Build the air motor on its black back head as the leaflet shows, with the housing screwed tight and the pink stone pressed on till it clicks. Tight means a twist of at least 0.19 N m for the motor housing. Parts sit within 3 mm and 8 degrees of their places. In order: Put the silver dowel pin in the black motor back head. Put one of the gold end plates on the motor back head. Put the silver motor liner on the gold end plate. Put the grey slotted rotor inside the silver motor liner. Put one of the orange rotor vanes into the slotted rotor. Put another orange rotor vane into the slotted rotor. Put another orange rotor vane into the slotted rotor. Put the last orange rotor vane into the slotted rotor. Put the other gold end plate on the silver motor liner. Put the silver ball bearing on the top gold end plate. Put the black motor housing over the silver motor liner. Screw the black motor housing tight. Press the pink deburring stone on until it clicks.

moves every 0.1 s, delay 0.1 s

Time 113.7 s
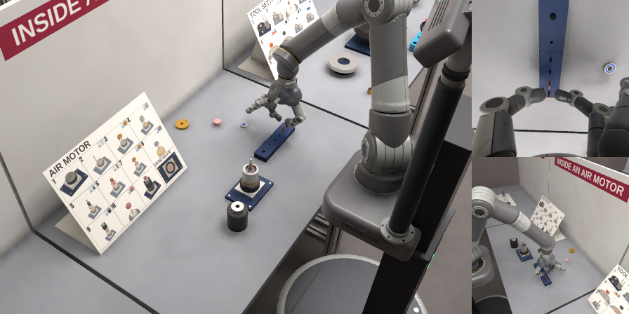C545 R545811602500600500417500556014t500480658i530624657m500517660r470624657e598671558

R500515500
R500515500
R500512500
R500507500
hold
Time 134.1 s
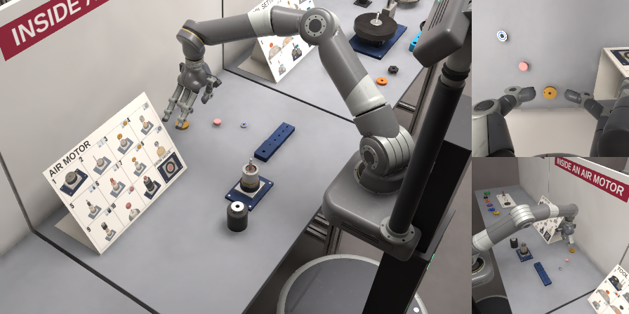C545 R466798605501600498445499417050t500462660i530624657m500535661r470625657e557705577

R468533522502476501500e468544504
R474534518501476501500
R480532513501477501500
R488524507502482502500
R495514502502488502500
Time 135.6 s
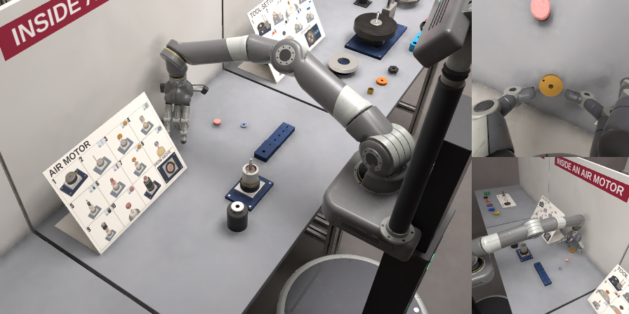C545 R454820614500600500490500401050t500462660i530624657m500535661r470625657e543728579

R500511499
R500509499
hold
R500501500
hold
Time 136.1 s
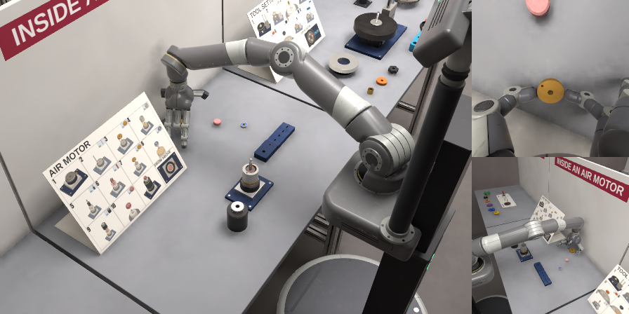C545 R454825614500600500489500401050t500462660i530624657m500535661r470625657e543730579

hold
Rt500504498m500496499
Rt500505498m500495499
hold
Rm500499499
hold
Rt500503500m500499500
Rt500506499i500497502m500493498r500497503
Rt500510497i500493506m500487495r500493506
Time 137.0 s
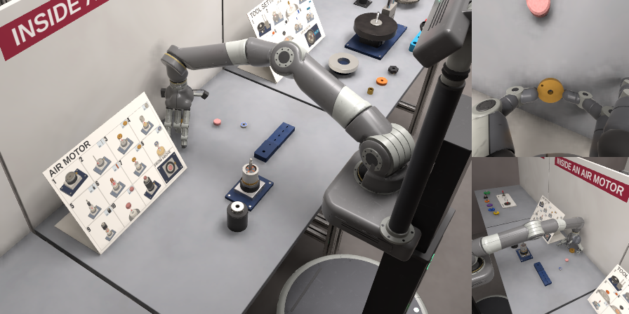C545 R454825614500600500489500401042t500467658i530624657m500532660r470625657e543730579

Rt500512495i500492506m500483493
Ri500492506r500492506
Ri500492506r500492506
Ri500492505r500492506
Ri500492505r500492505
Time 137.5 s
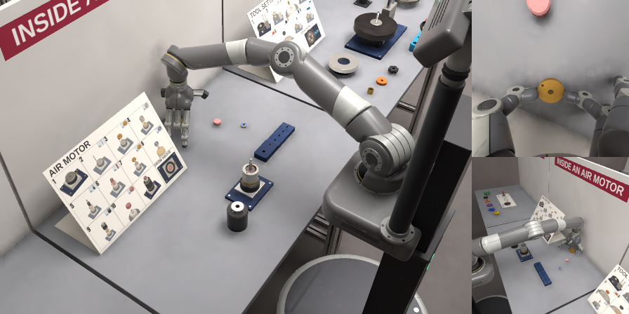C545 R454824614500600500489500401041t500468658i530613666m500532660r470614666e543730579

Ri500492505r500492505
R500498500500501500500i500493504r500492505
R501495500500504500500i500493504r500492505
R503490500500512500500i500492504r500492505
R507485497500522500500
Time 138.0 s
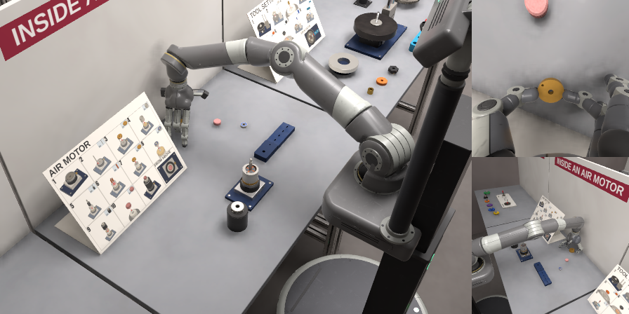C545 R454823614500600500484500401041t500468658i530603672m500532660r470603673e543728579

R515478491500530500500i500495503r500496502e518472503
R524474486500534500500e526463504
R532472481500535500500i500496503
R537472477500535500500
R538473473499532500500r500499500
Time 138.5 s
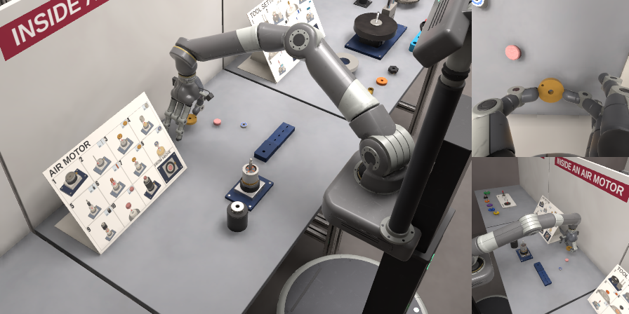C545 R466811606499600501431500428041t500468659i530596676m500532660r470598675e558706579

R538474471499530500500
R538476470499529499500i500499500r500498500
R537477468499528499500r500497501
R536478466499527499500e529465476
R535478465498527500500e528467472
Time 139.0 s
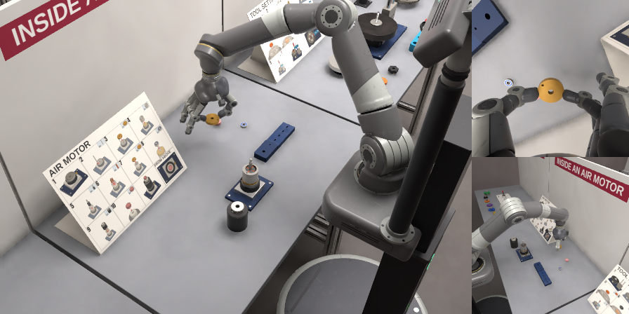C545 R487798590499600501403499476041t500468659i530594677m500532660r470595676e575683567

R533479463498527500500e525467466
R532480461499527499500e523469461
R530482459499527499500
R529483458499528499500
R527483457499529499500
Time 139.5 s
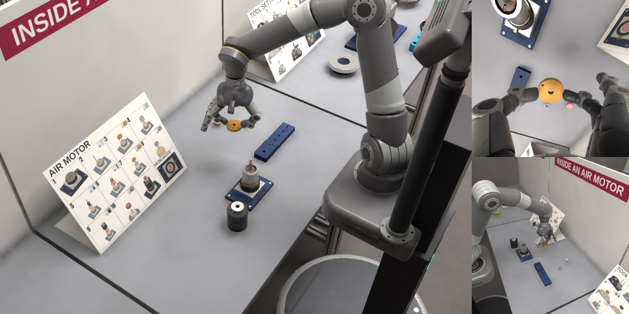C545 R505787569499600501404499529041t500468659i530594677m500532660r470594676e589666543

R525485455499530500500
R523488454499533500500
R521490455499535499500
R517494460499535499500
R513498466499535500500
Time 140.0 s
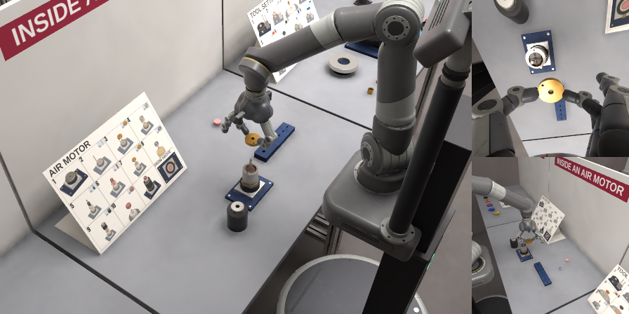C545 R518781544500600502440499580041t500468659i530594677m500532660r470594676e598659513

R509503476499532500500
R505506485499528500500
R501506493499520500500
R501504497499512500500
R500502499499505500500
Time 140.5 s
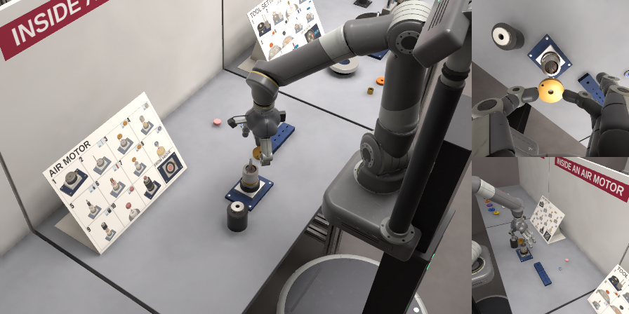C545 R522784535500600501487499599041t500468659i530594677m500532660r470594676e599659508

hold
hold
hold
R492500499
R483500498
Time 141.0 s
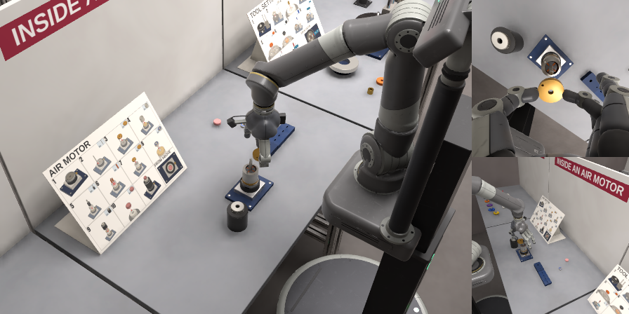C545 R522784534500600500489500599041t500468658i530594677m500532660r470594676e598659510

R482501499499499500500
R486501499499499501500
R493503499
R498505499
R500506500
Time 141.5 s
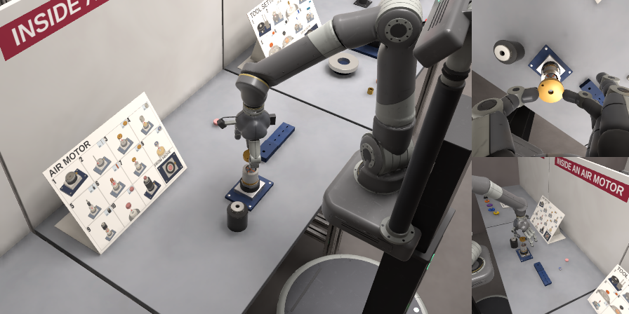C545 R515785534500600499488501599041t500468659i530594677m500532660r470594676e594660520

R501507500
R500507500e498502511
R500506500
R500505501
R500505499
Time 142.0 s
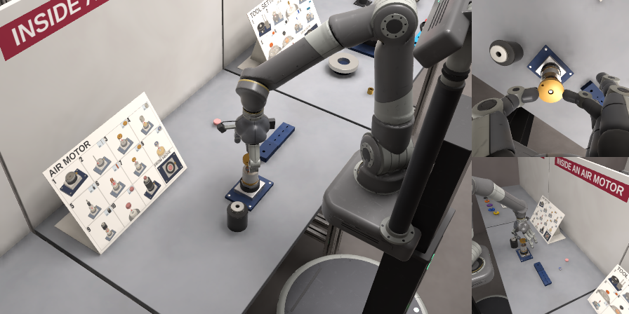C545 R515789534499600499489501599041t500468659i530594677m500532660r470594676e593661524

hold
hold
hold
hold
hold
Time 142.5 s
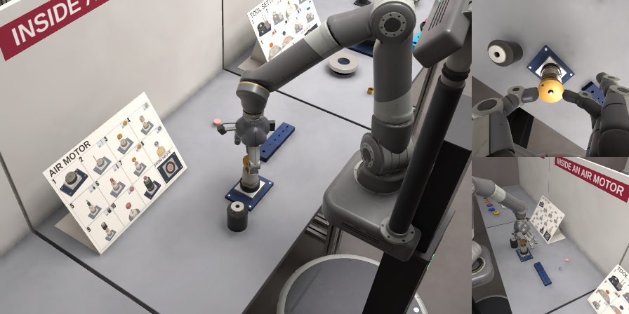C545 R515790534499600499488500599041t500468658i530594677m500532660r470594676e593661525

R500506501
R500511500
R500511500
R500508500
R500507500
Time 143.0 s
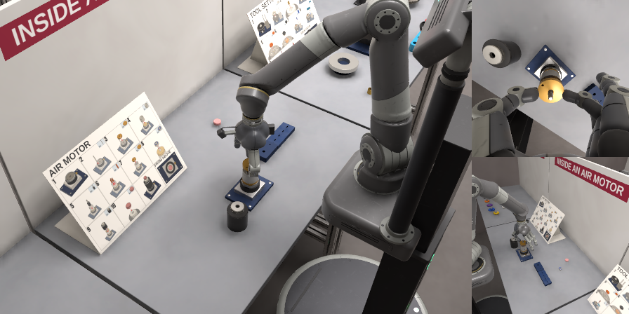C545 R515794534500600499488501599041t500468659i530594677m500532660r470594676e591662529

R500506500
R500505500
R500504500
hold
hold
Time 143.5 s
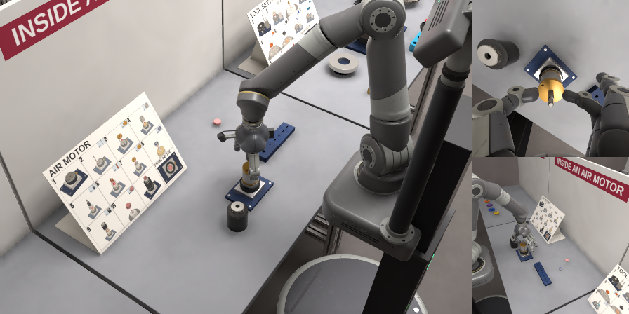C545 R514798534499600499489501599041t500468659i530594677m500532660r470594676e589663532

hold
Rt500509496m500487496
R500499500t500503499m500495499
Rt500499500m500501500
R500496500t500497500m500502499
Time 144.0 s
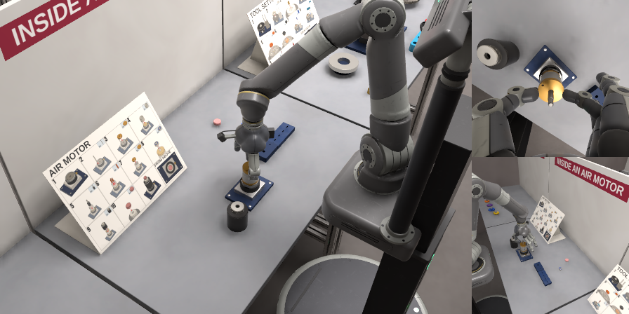C545 R515798534499600499488500599041t500468659i530594677m500532661r470594676e589663532

R500488501t500496500m500504501
R500479503t500494503i500509496m500505504r500509496
R500469514t500495502i500519490r500517491
R499465527i500523486m500502502r500520488
R498474541t500499500i500519487r500516489
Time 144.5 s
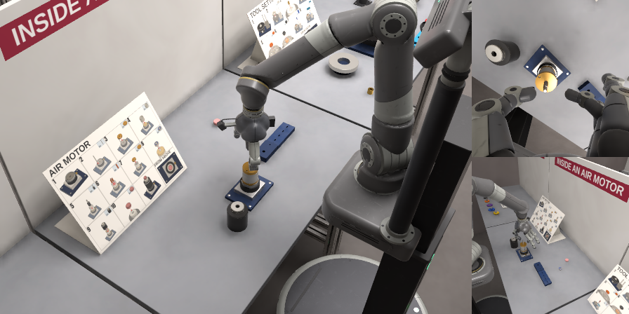C545 R514784540499600500488500599052t500462660i530610668m500537664r470609669e595660522

R498488551i500512491r500514489
R497502555i500508494r500510492
R497510554500500499500t500499501i500504496
R497515553i500502498r500504497e493513546
R497518552i500503497e493516544
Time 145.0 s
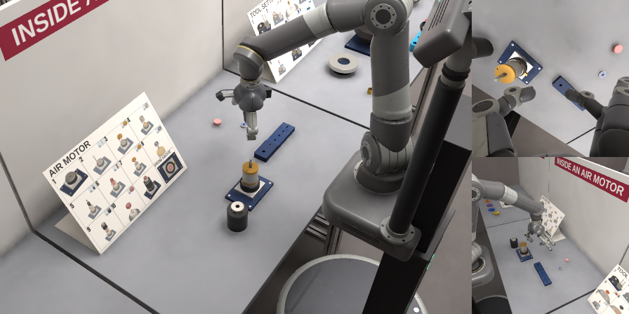C545 R513785568500600499488501599053t500461661i530621660m500537664r470623658e592664540

R498521551i500503497e492517541
R498524550i500505496e491519538
R497527549e490521537
R497529547i500504497e490523536
R497531545i500501499e490525534
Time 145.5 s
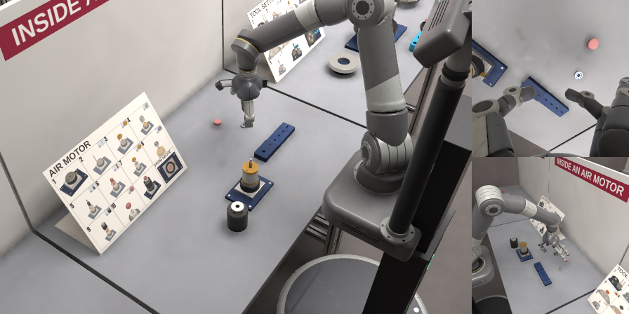C545 R511797593500600498488502599053t500461662i530625657m500537664r470625657e588673559

R498533543e490526532
R498534537e490525527
R498533529e491523523
R498525517i500502498e493517515
R499517507502500500500e495509508
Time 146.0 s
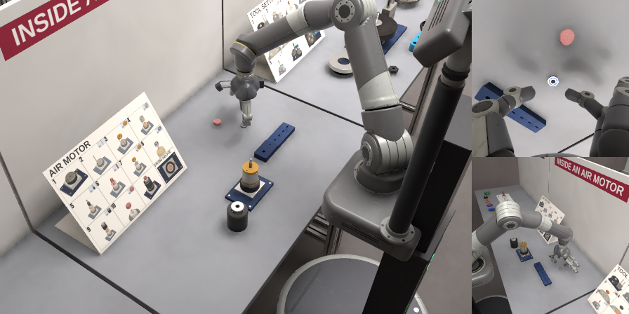C545 R510815614500600498488502599053t500461662i530623659m500537664r470625657e582689577

R499508502e498503502
R499503500
R500500500i500503497
hold
hold
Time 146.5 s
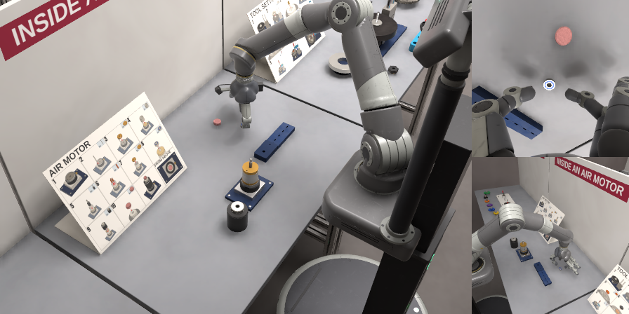C545 R510817614500600500488500599053t500461662i530622659m500537664r470625657e581690578

hold
R500505500t500508496i500502498m500492496
R500511499t500502499m500498499
R500514499t500504498i500500499m500493498r500496504
R500514500t500504498i500503497m500498498r500501500
R500512500t500507498m500498498
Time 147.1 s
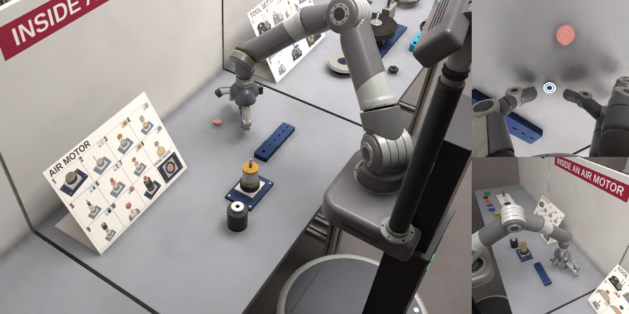C545 R510822614500600500488500599044t500465659i530620661m500532662r470624658e580693579

R500508500t500506499m500495499r500501499
R500504500t500501499i500504497m500490498r500499500
Rt500502500i500504496m500497500r500501499
Rt500503499i500503497m500497498r500501499
Rt500507498i500497502m500493497r500499501
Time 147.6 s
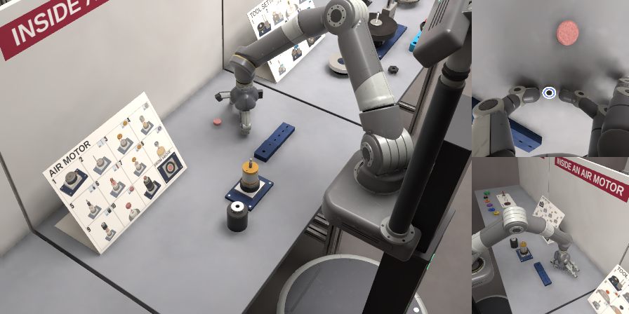C545 R510825614500600500488500599031t500470658i530623659m500524659r470621660e579694580

Rt500502501i500501499m500496501r500503497
Rt500503501m500497502
Rt500503501m500498502
Rt500504500m500496500
Rt500504500i500501499m500495500
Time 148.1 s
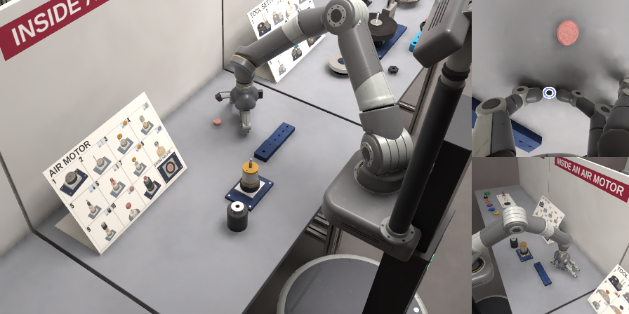C545 R510825614500600500488500599020t500476658i530624657m500519660r470621661e579694580

Rt500505500m500495500
Rt500501499i500500501m500498499
Rt500502498i500495504m500495497r500501499
Ri500493506r500499501
Rt500504498i500494505m500494497r500498501
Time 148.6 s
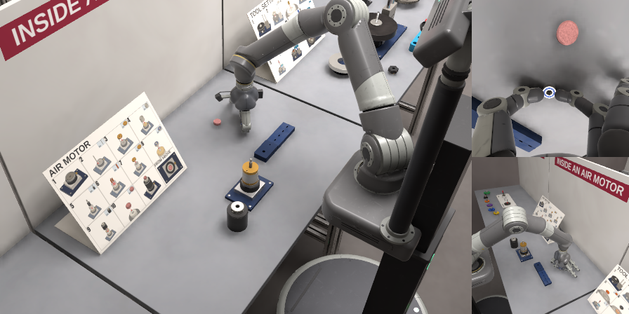C545 R510825614500600500488500599018t500476658i530618663m500518660r470619662e579694580

Rt500505498i500499501m500493497r500498502
Rt500506498i500501499r500497502
Ri500499500m500492497r500493505
R500499500t500506497i500498502m500491496
R500497500t500507497i500494504m500490496r500492505
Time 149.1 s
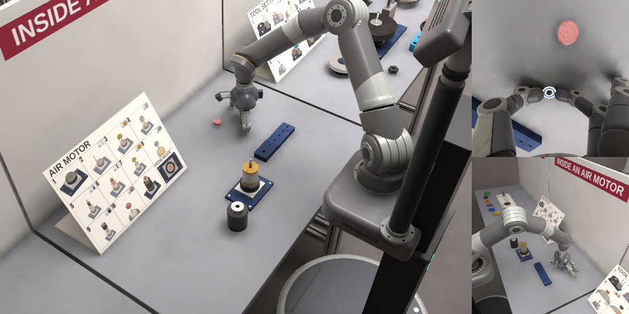C545 R510825614500600500488500599018t500477658i530614665m500518660r470614666e579694580

R500492498i500492505m500489495r500492505
R501481490t500508496i500493505m500488494r500492505
R501471481i500492505r500492505
R501466470i500493504r500492504
R502465461499500500500i500497502e512473473
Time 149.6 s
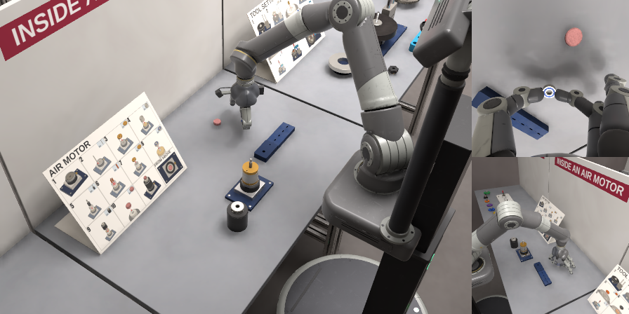C545 R511813606500600501488499599018t500477658i530603673m500518660r470601673e582685572

R502467456i500497501r500496502e513474472
R503470455i500497501r500496502
R502472453i500498501
R502473452i500496502r500497501
R503474452
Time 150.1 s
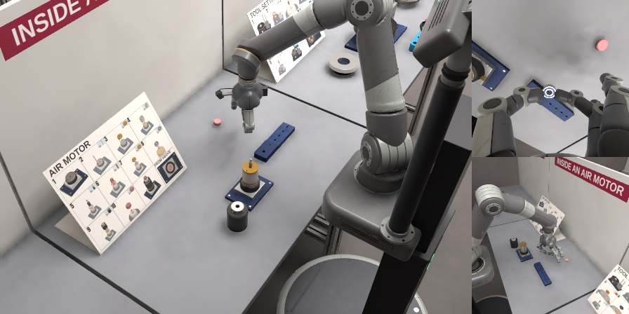C545 R512797581499600500488500599018t500477658i530600674m500518660r470595676e588670553

R503476451
R502477450
R502479449498500499500
R502481449
R502484449
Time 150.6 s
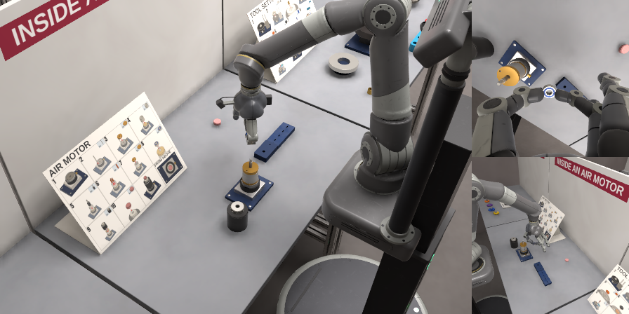C545 R513786556500600500488500599018t500477658i530597676m500518660r470594676e592663535

R502491451
R502498458
R501505473498500500500
R500509487
R499506496
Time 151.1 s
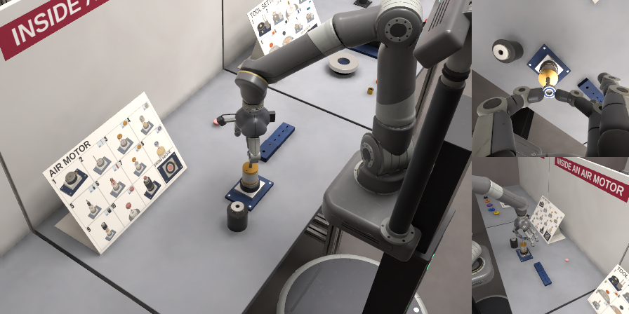C545 R515784535500600499488501599018t500477658i530597676m500518660r470594676e595660519

R500502499
hold
hold
R500501501
R500502500501500501500
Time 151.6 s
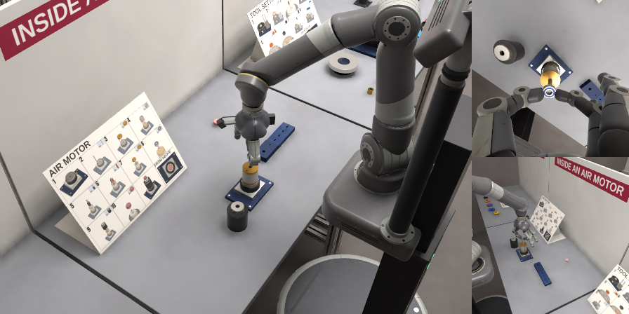C545 R515785534500600498488502599018t500477658i530597676m500518660r470594676e594660521

R500502500
R500502500501500500500
R500505500501500500500
R500507500
R500507500e498502511
